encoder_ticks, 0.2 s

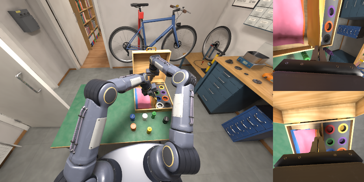R joints 12 56 20 46 -39 74 15, 672 -289 1019, 12 -1 -99, -15 -99 0, 3. L joints -41 64 -3 64 18 50 20, 473 -254 1018, -7 -50 -86, -12 -85 51, 3. Torso joints 585. Base. Head -12 48. Camera 51 -18 1597, 65 -14 -75, -21 -98 0
2179,2689,2271,2576,1610,2890,2222,3,1582,2779,2009,2777,2254,2612,2279,3,585,0,0,2048,1913,2594

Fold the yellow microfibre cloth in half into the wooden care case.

2183,2687,2271,2591,1608,2874,2221,5,1584,2782,2010,2782,2255,2605,2276,5,585,0,0,2048,1913,2594
